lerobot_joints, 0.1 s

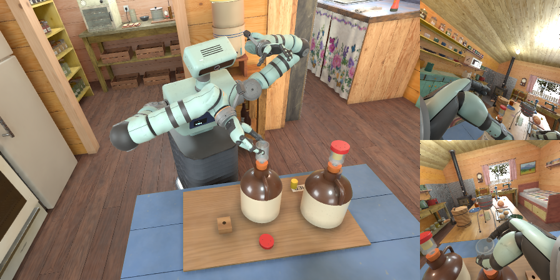R joints 124 60 -64 108 -153 95 -72, 647 -35 275, 50 65 -57, 79 -61 0, 20, tips 13 16 105, 13 60 105, 5 38 53. L joints 51 116 46 144 -128 92 -62, 398 178 395, 73 -64 -25, -69 -66 -29, 81, tips 13 10 103, 18 -89 104, 3 -89 105. Torso joints 68. Camera 1067 -333 693, -75 27 -60, 41 91 -10
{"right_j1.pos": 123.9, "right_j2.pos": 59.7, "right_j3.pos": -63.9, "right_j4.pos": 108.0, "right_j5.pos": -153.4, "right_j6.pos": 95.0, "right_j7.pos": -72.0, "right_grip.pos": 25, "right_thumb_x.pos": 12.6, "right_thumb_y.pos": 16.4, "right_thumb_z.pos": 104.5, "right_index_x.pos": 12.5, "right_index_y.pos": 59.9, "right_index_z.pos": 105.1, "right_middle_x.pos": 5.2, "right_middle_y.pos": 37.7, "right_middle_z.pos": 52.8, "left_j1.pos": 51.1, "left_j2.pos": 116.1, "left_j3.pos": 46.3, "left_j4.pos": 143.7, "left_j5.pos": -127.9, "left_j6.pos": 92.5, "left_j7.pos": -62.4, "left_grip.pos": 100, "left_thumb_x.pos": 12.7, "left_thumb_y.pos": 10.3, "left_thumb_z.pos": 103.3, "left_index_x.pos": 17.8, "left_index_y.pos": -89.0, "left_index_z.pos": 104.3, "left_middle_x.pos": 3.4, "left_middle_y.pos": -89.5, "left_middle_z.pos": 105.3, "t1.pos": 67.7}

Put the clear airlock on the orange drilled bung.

{"right_j1.pos": 123.9, "right_j2.pos": 59.7, "right_j3.pos": -63.9, "right_j4.pos": 108.0, "right_j5.pos": -153.4, "right_j6.pos": 95.0, "right_j7.pos": -72.1, "right_grip.pos": 7, "right_thumb_x.pos": 11.6, "right_thumb_y.pos": 16.4, "right_thumb_z.pos": 104.5, "right_index_x.pos": 12.5, "right_index_y.pos": 59.8, "right_index_z.pos": 106.0, "right_middle_x.pos": 5.2, "right_middle_y.pos": 37.2, "right_middle_z.pos": 53.4, "left_j1.pos": 51.1, "left_j2.pos": 116.2, "left_j3.pos": 46.3, "left_j4.pos": 143.6, "left_j5.pos": -127.9, "left_j6.pos": 92.5, "left_j7.pos": -62.4, "left_grip.pos": 100, "left_thumb_x.pos": 12.7, "left_thumb_y.pos": 10.2, "left_thumb_z.pos": 103.3, "left_index_x.pos": 17.8, "left_index_y.pos": -89.0, "left_index_z.pos": 104.3, "left_middle_x.pos": 3.4, "left_middle_y.pos": -89.4, "left_middle_z.pos": 105.3, "t1.pos": 67.6}
